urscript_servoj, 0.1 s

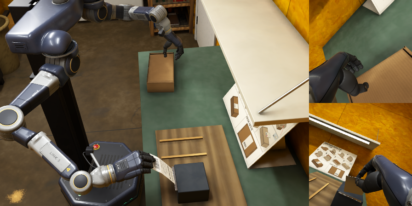R joints 104 80 -111 71 10 60 77, 440 -489 1029, 64 48 -60, 63 13 77, 0, tips 15 39 123, 17 51 125, 6 45 64, -10 42 57, -22 41 52. L joints 65 64 -81 112 52 -91 44, 438 249 956, -25 -2 -97, -97 -8 25, 41, tips 15 -19 124, 21 -75 125, 4 -75 125, -12 -76 121, -27 -78 109. Torso joints 605. Base. Camera 574 -1123 1870, -13 73 -67, 99 13 -5
servoj([1.8096, 1.3943, -1.9345, 1.2437, 0.1667, 1.0403, 1.3359]) # right
rq_move(255) # right
set_thumb([0.015, 0.039, 0.123]) # right
set_index([0.017, 0.051, 0.125]) # right
set_middle([0.006, 0.045, 0.064]) # right
set_ring([-0.010, 0.042, 0.057]) # right
set_little([-0.022, 0.041, 0.052]) # right
servoj([1.1381, 1.1145, -1.4192, 1.9514, 0.9037, -1.5814, 0.7618]) # left
rq_move(145) # left
set_thumb([0.015, -0.019, 0.124]) # left
set_index([0.021, -0.075, 0.125]) # left
set_middle([0.004, -0.075, 0.125]) # left
set_ring([-0.012, -0.076, 0.121]) # left
set_little([-0.027, -0.078, 0.109]) # left
set_torso([0.605])
set_base([0.000, 0.000, 0.0000])

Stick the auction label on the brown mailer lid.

servoj([1.8377, 1.3915, -1.9409, 1.4384, 0.1675, 0.8896, 1.3024]) # right
set_thumb([0.017, 0.042, 0.122]) # right
set_index([0.017, 0.046, 0.123]) # right
set_ring([-0.010, 0.043, 0.057]) # right
set_little([-0.021, 0.041, 0.052]) # right
rq_move(146) # left
set_index([0.021, -0.075, 0.126]) # left
set_middle([0.004, -0.076, 0.125]) # left
set_little([-0.027, -0.079, 0.109]) # left
set_base([0.000, 0.000, -0.0003])
